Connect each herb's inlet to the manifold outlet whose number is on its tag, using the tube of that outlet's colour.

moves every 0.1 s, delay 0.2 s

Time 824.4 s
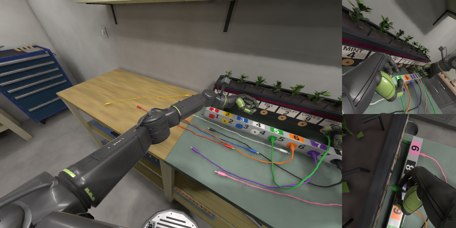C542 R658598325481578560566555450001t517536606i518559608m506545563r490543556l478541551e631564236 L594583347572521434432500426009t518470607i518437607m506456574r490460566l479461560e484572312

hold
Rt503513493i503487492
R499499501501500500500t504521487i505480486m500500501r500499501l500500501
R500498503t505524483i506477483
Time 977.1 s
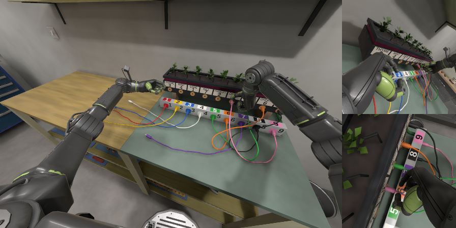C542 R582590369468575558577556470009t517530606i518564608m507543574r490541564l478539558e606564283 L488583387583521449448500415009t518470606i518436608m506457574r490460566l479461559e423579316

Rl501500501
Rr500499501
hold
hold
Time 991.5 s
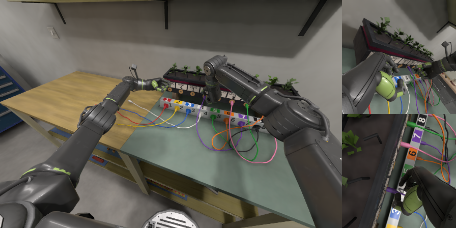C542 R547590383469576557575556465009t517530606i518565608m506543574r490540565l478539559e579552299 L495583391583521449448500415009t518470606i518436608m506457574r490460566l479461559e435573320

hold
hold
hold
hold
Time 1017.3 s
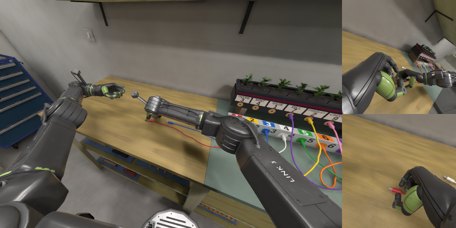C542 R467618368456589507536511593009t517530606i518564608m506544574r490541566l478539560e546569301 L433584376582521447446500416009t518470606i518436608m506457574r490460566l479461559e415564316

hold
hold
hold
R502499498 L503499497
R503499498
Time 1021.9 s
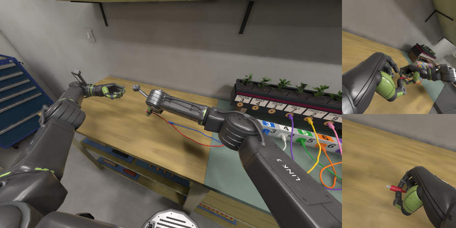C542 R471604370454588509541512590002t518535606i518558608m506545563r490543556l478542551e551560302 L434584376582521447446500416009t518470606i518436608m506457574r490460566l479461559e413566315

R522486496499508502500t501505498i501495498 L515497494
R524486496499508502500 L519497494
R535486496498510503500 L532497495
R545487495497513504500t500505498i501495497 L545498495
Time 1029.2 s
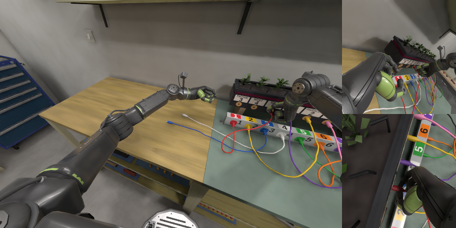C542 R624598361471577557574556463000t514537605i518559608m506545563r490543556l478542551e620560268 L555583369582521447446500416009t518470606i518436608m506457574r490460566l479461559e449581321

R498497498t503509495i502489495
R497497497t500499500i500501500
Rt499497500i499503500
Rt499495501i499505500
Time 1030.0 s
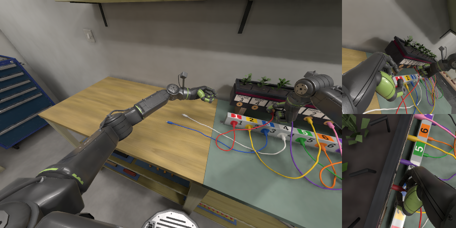C542 R623598359471576558575556464008t514532606i517565608m506545563r490543556l478542551e621560264 L554584368582521447446500416009t518470606i518436608m506457574r490460566l479461559e448581319

R504483485
R502480476t502499501m500499505r500498504l500500503
R499482471m500499506r500499503l500499503
R498489480t503498501m500500506r500498507l501498506
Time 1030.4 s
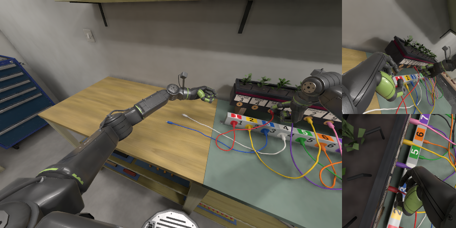C542 R625592353471576558575556464008t514532605i517565608m506545563r490543556l478541551e624558259 L555584368582521447446500416009t518470606i518436608m506457574r490460566l479461559e448581319

Rm500500506r500499504l500499504
Ri500499499m500500505r500500504l500500503
R498499501500500500500m500499504r500500502l500500502
R498497498m500500502r500500502 L497498499
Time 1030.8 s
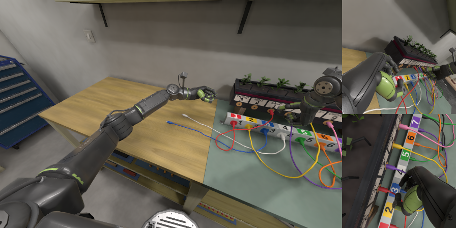C542 R624590348471576558575556464009t517530606i517565608m506544572r490541563l478540557e626558255 L554584368582521447446500416009t518470606i518436608m506457574r490460566l479461559e448581320

R495491490r500500502 L487498501
R489486484m500500501r500500502l500500501 L474499505
R474488491500498499500r500499501 L461499509
R459493501501494498500r500499501 L452498512
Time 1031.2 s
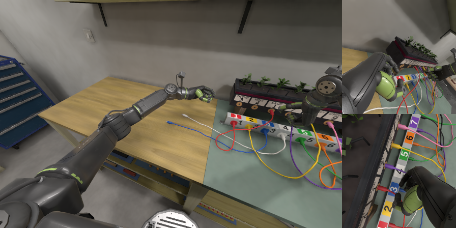C542 R622587345471576558575556464009t517530606i518564608m506544574r490541565l478540558e627557253 L549584370582521447446500416009t518470606i518436608m506457574r490460566l479461559e444581319

R454498510501489496500l501499501e494498515 L448499514e474498498
R456502514501485495500 L447500514e475496498
R458502515502484494500 L448499513e478497497
R459502515502483494500 L448499513e481497497
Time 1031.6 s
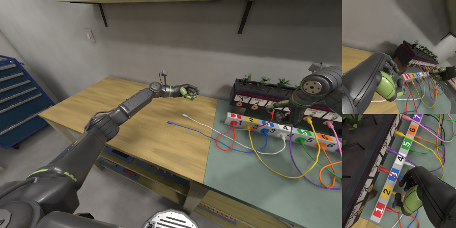C542 R602587349466577554584551480009t517530606i518564608m506543574r490540566l479539560e625557258 L525584376582521447446500416009t518470606i518436608m506457574r490460566l479461559e433581318

R458501515502483494500 L448498513e484495498
R458500516503483494500 L448498513e488493499
R457500516503483494500 L450499512e492492500
R459500516502484494500 L455499511e497491502
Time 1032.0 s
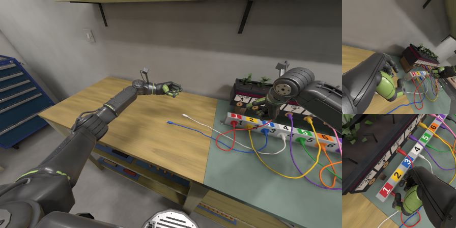C542 R586587355461578548590544501009t517530606i518564608m506543574r490540566l479539560e620557267 L505584382582521447446500416009t518470606i518436608m506457574r490460566l479461559e424579317

R459500516502484494500 L464499509e500491503
R458499516502483494500 L474498505
R459500516503483494500 L487499501
R459502515503484494500
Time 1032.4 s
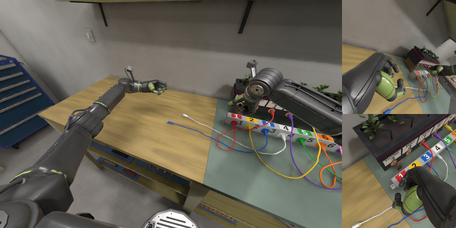C542 R568588362457581540590535525009t517530606i518564608m506543574r490540566l479539560e612557277 L489584386582521447446500416009t518470606i518436608m506457574r490460566l479461559e422576317

R459504515502484494500e477499521
R460506516502483494500e476499520
R461509515503483494500e477500518
R462513514503484494500
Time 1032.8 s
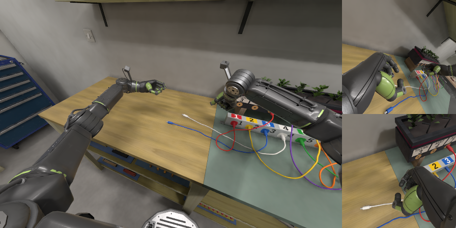C542 R549591369456584532584526549009t517530606i518564608m506543574r490540566l479539560e603558286 L488585386582521447446500416009t518470606i518436608m506457574r490460566l479461559e423576317

R463515514503484494500
R464519513502484494500 L500497498500500500500
R467524513502484494500
R470527512502484495500
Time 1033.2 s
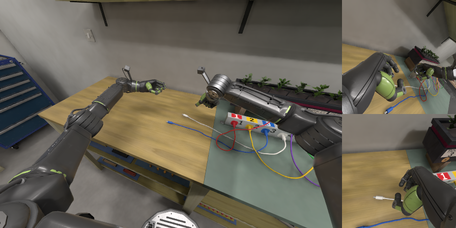C542 R533597375457587523571516569009t517530606i518564608m506543574r490540566l479539560e592559293 L488584386582521447446500416009t518470606i518436608m506457574r490460566l479461559e423576317

R476531508502489496500e480512508
R484535505502495498500 L502498498
R493530502
R499523499
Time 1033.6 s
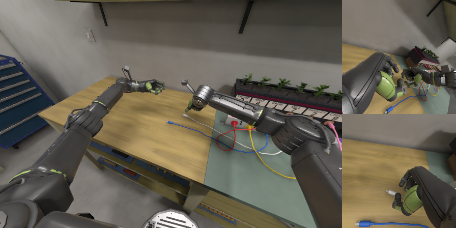C542 R522611379460590518559510580009t517530606i518564608m506543574r490540566l479539560e583565297 L488584386582521447446500416009t518470606i518436608m506457574r490460566l479461559e423576317

R501511498
hold
hold
R501499499
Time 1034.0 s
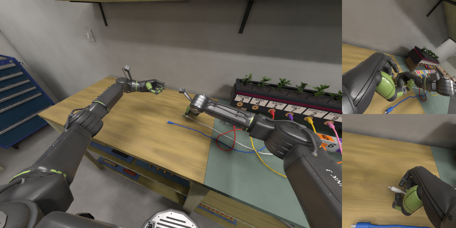C542 R521618379459589519559510580009t517530606i518564608m506543574r490540566l479539560e582569296 L488584386582521447446500416009t518470606i518436608m506457574r490460566l479461559e423576317

hold
hold
L502499497
hold
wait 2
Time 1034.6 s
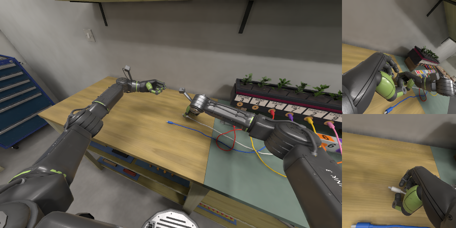C542 R521618379459589519559510580009t517530606i518564608m506543574r490540566l479539560e582569296 L488584386582521447446500416009t518470606i518436608m506457574r490460566l479461559e423576317

R502506502
R503512505
R502516503
R502515501
R501513499
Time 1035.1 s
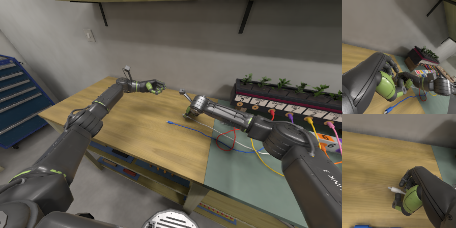C542 R522622381459589519559510580009t517530606i518564608m506543574r490540566l479539560e581571296 L488584386582521447446500416009t518470606i518436608m506457574r490460566l479461559e423576317

R501509499 L501498498
R500504499
R500503498
Ri500501502
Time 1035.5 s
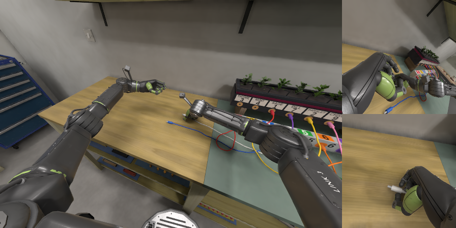C542 R522627382459589519559510580008t517530606i518563606m506543574r490540566l479539560e580574296 L488584386582521447446500416009t518470606i518436608m506457574r490460566l479461559e423576317

hold
Rt500505500i500497502
hold
R499502498i500497501
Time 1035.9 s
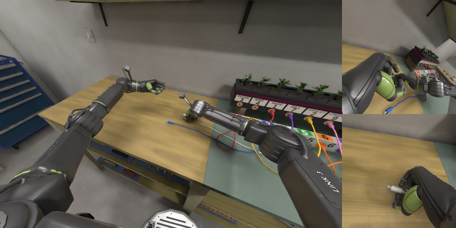C542 R522627382460589519559509580007t517531606i518562607m506543574r490540566l479539560e580574296 L488584386582521447446500416009t518470606i518436608m506457574r490460566l479461559e423576317

Ri500496501
Rt501499499i500499500
Rt501503498i500497499m500500498r500500498l500501498
Rt501507496i501494497m500500497r500500497l500500497
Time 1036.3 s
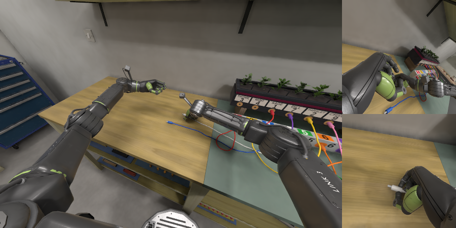C542 R522626382460589519559510580003t517533606i518559607m506543574r490540566l479539560e580573296 L488584386582521447446500416009t518470606i518436608m506457574r490460566l479461559e423576317

Rt501508496m500500497l501500497
Rt501508497i501493498m500500497r500500497l501500497
Rm500500497r500500497
Rm500500497l500500498
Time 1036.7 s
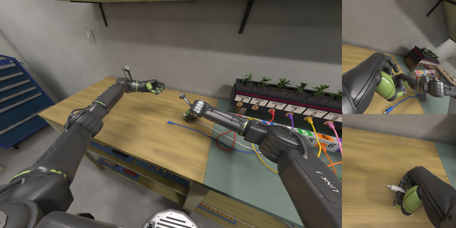C542 R522627382460589519559510580001t518535605i518559606m507543571r490540563l479539556e580574296 L488584386582521447446500416009t518470606i518436608m506457574r490460566l479461559e423576317

R500500497i502492497m500500497r500500497l500500498
R500499497t501508496m500500497l500500498
R500499498
Rm500500497r499501498l500501498
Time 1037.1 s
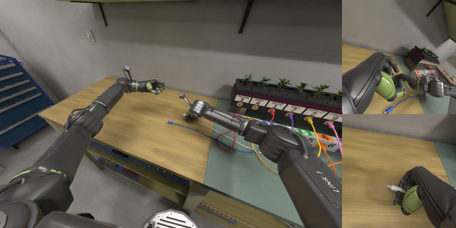C542 R522627381459589519559510580001t518535606i519558607m507543567r491540560l479539554e580573296 L488584386582521447446500416009t518470606i518436608m506457574r490460566l479461559e423576317

Rt501505498i500494498
Rt500503499i499496499m500501498r500501498
R501497499r500501499l500501499
R501488499t500506497i500495497m500501499e500491502
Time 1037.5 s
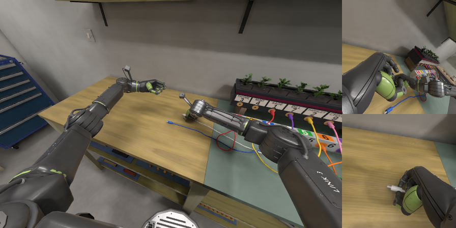C542 R522626381459589519559510580001t518535606i519558607m507544564r490541558l479540552e580573296 L488584386582521447446500416009t518470606i518436608m506457574r490460566l479461559e423576317

R501476497t501505498i501495498m500501499r500501499l500501499
R499467486500502501500r500501499
R497466473499506502500
R495470463498510504500i501495497r499502499
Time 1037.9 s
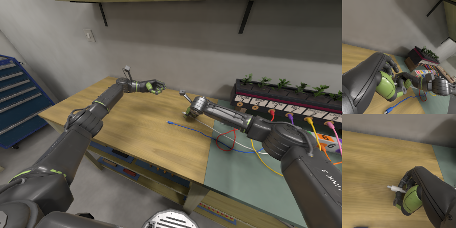C542 R521618379459589519560511579002t517534606i518558608m507545563r490542556l478541551e583569296 L488584386582521447446500416009t518470606i518436608m506457574r490460566l479461559e423576317

R494474457497513505500t501507497i501494496e512491496
R495479454497515505500t501508496i502493496e509492497
R497481453497515506500t501509496i502492496e508494497 L503499498
R503481453497515506500t501510495i502491495 L512498496
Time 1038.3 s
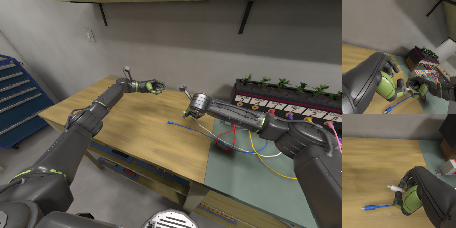C542 R519607362457587524573517567002t518535606i519558607m507545563r490543556l478542551e588565294 L488584386582521447446500416009t518470606i518436608m506457574r490460566l479461559e423576317

R512481455497515505500t501511494i501490494 L522498493
R522481459497515505500 L534498490
R531483464497515506500t501512494i501489494 L543499488
R537485470497515506500 L547499488
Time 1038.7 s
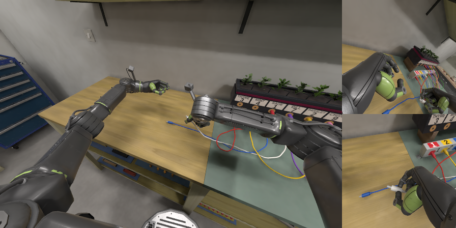C542 R524599343456584531584526548002t517535606i519558607m507545563r490543556l478542551e595564291 L497584384582521447446500416009t518470606i518436608m506457574r490460566l479461559e424578317

R541486476496515506500e529496478 L547499488e515503503
R545488481496515505500e531495475 L547499487
R546489484497515505500e530497472 L547498487
R546490488498515505500t502509496i502490495e529498470 L544498489
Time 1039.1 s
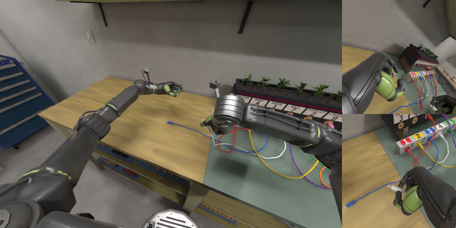C542 R541593333457582538590535527001t517535606i518558607m507545563r490543556l478542551e608562282 L518584379582521447446500416009t518470606i518436608m506457574r490460566l479461559e430580318

R548490492498515506500t501506498i501494497 L540498490
R547491496497515506500t501504498i501495497 L530500492
R546491500497515505500 L521499493
R546493507497515505500 L510499496
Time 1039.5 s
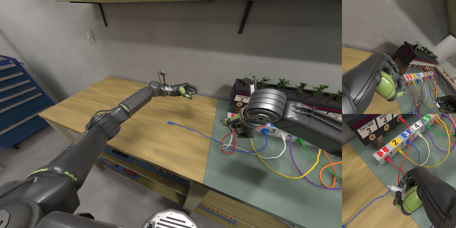C542 R562589330459579545590544505002t518535606i518558608m507545563r490543556l478542551e619562268 L535584376582521447446500416009t518470606i518436608m506457574r490460566l479461559e438581319

R544495514498515505500
R540497523498515505500
R536499530498515504500e497497506
R534502533498515504500t500506498e494497511
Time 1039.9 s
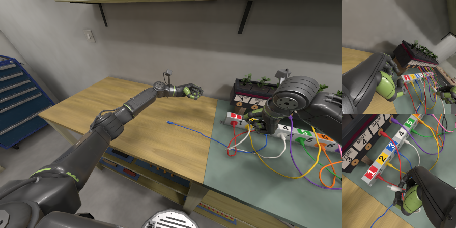C542 R582587337463578550584551483002t518534606i518558607m507545563r490543556l478542551e623561262 L538584375582521447446500416009t518470606i518436608m506457574r490460566l479461559e440581319

R532505533498514504500t500507497i501493496
R528513528499510503500t501509497i502492496
R524520523500506502500t501510496i502491495
R517522514t501511495i502490494
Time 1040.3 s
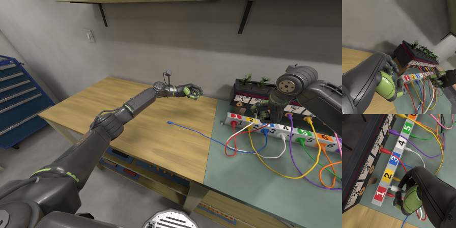C542 R597591351467578554576556466002t517535606i518558607m507545563r490543556l478542551e620561267 L538584375582521447446500416009t518470606i518436608m506457574r490460566l479461559e440581319

R510518508t501511494i502489493
R504510503t501509495i502490494
Rt501506497i501493496
Rt501504498i499495497
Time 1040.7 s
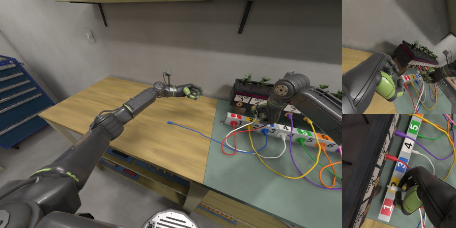C542 R602599356468577555574556464001t517535606i521558607m507545563r490543556l478542551e619564267 L538584375582521447446500416009t518470606i518436608m506457574r490460566l479461559e440581319

hold
hold
Rt500505498
L498498499
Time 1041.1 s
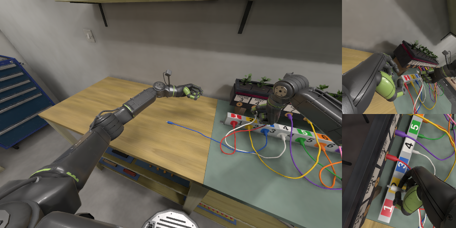C542 R602599356468577555575556464002t518534606i519558607m507545563r490543556l478542551e619564267 L538584375582521447446500416009t518470606i518436608m506457574r490460566l479461559e440581319

L497498499
hold
hold
R499499499 L499499499
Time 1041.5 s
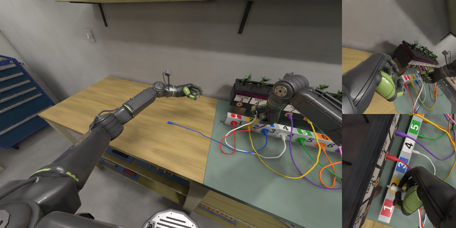C542 R602599356468577555575556464002t518534606i519558607m507545563r490543556l478542551e619564267 L537584375582521447446500416009t518470606i518436608m506457574r490460566l479461559e439581319

hold
R501498503499500500500
R503497509497500501500
R504497513496501502500
R504498512496501501500
R503498508497500500500
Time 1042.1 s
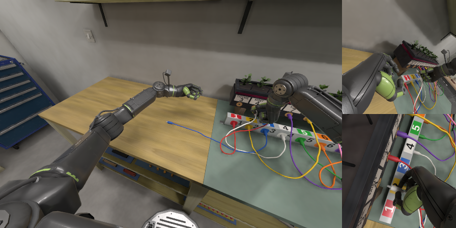C542 R603598359467578552574556463002t518534606i519558607m507545563r490543556l478542551e616563272 L537584375582521447446500416009t518470606i518436608m506457574r490460566l479461559e439581319

R502497505499500500500
R501498503
R501499503
R500499503
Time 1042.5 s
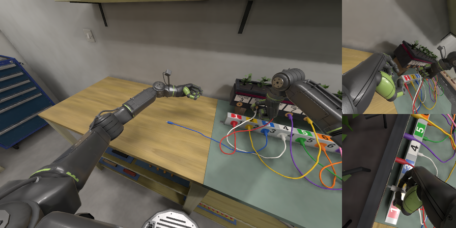C542 R605598363466580550573555460002t517534606i519558607m507545563r490543556l478542551e614562275 L537584375582521447446500416009t518470606i518436608m506457574r490460566l479461559e439581319

hold
Rt502506498i501493497
Rt502508497i501492496
Rt502509496i501491495
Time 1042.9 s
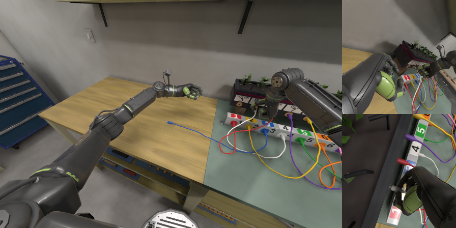C542 R606598364467580550573555460002t517534606i519558607m507545563r490543556l478542551e613562276 L537584375582521447446500416009t518470606i518436608m506457574r490460566l479461559e440581319

Rt503515492i503486491m500500501r500499501l500500501
Rt504523486i505479485
R500498501501500500500t505526483i506477482
R501498504503500499500r500501500
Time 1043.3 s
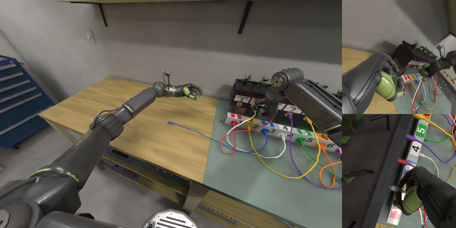C542 R605598364467580550573555460001t517535606i518558607m507545563r490543556l478542551e613562276 L537584375582521447446500416009t518470606i518436608m506457574r490460566l479461559e440581319

R502498506504500499500t504525483i506476481m500500499r500501499
R502498506503500499500l501500499
R502498508504500498500
R501498509505500498500
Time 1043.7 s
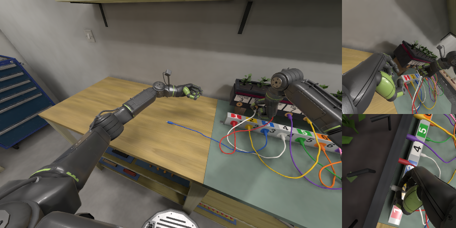C542 R606598365467579552574556462001t517536606i518558608m507545563r490543556l478542551e613563276 L537584375582521447446500416009t518470606i518436608m506457574r490460566l479461559e440581320

R502497510505500498500
R502496512504500499500
R501496510503500499500
hold
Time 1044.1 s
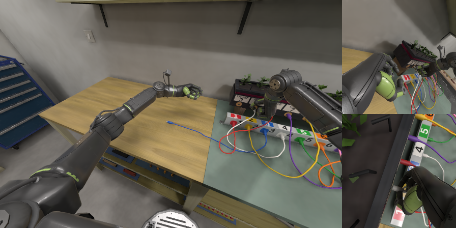C542 R607598368469577556575556464000t514537605i518559608m507545563r490543556l478542551e613564276 L537584376582521447446500416009t518470606i518436608m506457574r490460566l479461559e440581320

hold
hold
R499497502t505518488i504480487
R498497498t502507497i501492497e505497494
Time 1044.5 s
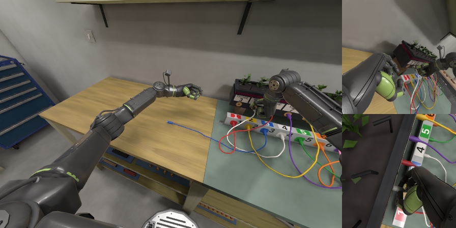C542 R607598368470576557575556465000t514538605i518559608m507545563r490543556l478542551e613564277 L538584376582521447446500416009t518470606i518436608m506457574r490460566l479461559e440581321

R497497497t500499500i500501500
Rt499497501i499503500
R497498499t499495501i499504500
Ri500503500
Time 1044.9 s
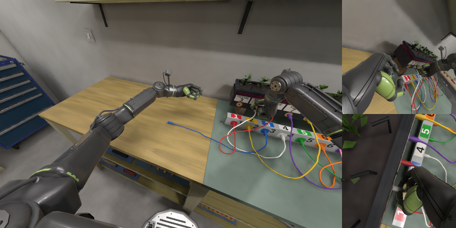C542 R606598366470576558575556465002t514536606i518561609m507545563r490543556l478542551e615563273 L537584375582521447446500416009t518470606i518436608m506457574r490460566l479461559e440581319

Rt500498499
R499497498
R502490492
R504483485
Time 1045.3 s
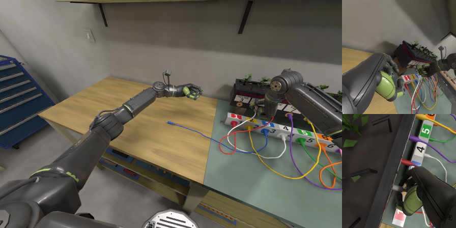C542 R606598366470576558575556466007t514532606i518564609m507545563r490543556l478542551e615563273 L537584375582521447446500416009t518470606i518436608m506457574r490460566l479461559e440581319

R503481476t502499501m500499504r500498503l500499503
R499483471t503498501i500500499m500498507r500497504
R498489480m500498507r500498507l501498506
R498496493m500500506l500499503
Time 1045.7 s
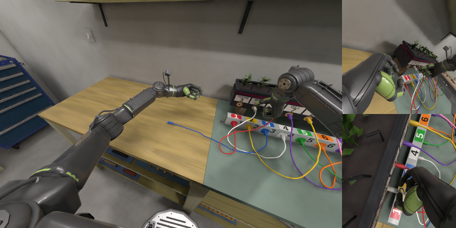C542 R608592359470576558575556466007t515532606i518564608m507544565r490542557l478541552e620561266 L537584375582521447446500416009t518470606i518436608m506457574r490460566l479461559e439581319

Rt501499500m500500505r500499503
Rr500500502l500500502
Rr500500502
Rr500500502
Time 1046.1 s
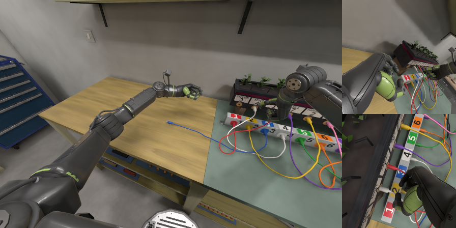C542 R607590356470576558575556466008t517530606i518564608m507543573r490540563l478540556e621561265 L537584375582521447446500416009t518470606i518436608m506457574r490460566l479461559e440581319

R497494494r500500502l501500502 L492498499
R492488486 L481499502
R480486485500498500500 L467499504
R465490490501495499500 L455499505
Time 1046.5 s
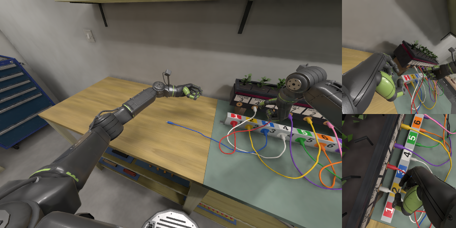C542 R607589354470576558575556466008t517530606i518564608m507543574r490540566l479539559e622561264 L535584375582521447446500416009t518470606i518436608m506457574r490460566l479461559e437581319

R456495497501491497500e494499510 L448499507e473498496
R456500502502486496500e492499513 L446500508
R459502505503483495500e492502512 L446499508
R460503505503482495500e491502513 L447499507
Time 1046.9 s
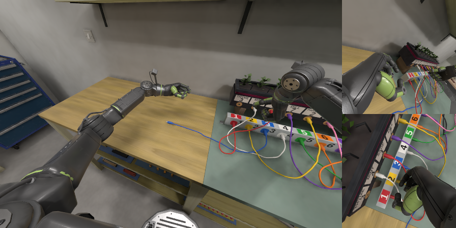C542 R592586351467576556580554474008t517530606i518564608m507543574r490540566l479539559e620560267 L516584378582521447446500416009t518470606i518436608m506457574r490460566l479461559e426580317

R460502505502482495500 L448499507
R460501506503482494500 L448498507
R460501506503482494500 L449498507
R461501506503483495500 L451499506
